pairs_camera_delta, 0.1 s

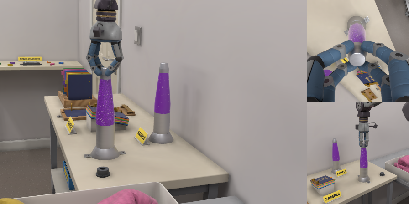R -146 -95 1154, -5 97 24, -98 -9 16, 10, tips 20 -13 145, 18 13 145, -18 6 144, -18 -8 144. Camera 439, 4 -97 -22

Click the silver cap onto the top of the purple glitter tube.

position x=+0 y=-2 z=+0 rotation rx=+0.0 ry=+0.0 rz=+0.1 grip=+2 thumb thumb_x=+0 thumb_y=-1 thumb_z=+0 index index_x=+0 index_y=+1 index_z=+0 middle middle_x=+0 middle_y=+2 middle_z=+0 ring ring_x=+0 ring_y=-1 ring_z=+0
